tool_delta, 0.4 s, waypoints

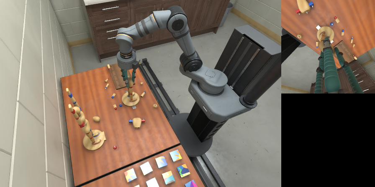R -73 724 648, -1 100 -1, -93 -1 -38, 48. Base. Camera 920, 0 79 61, 100 0 0

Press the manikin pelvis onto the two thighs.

R499499514501501500491
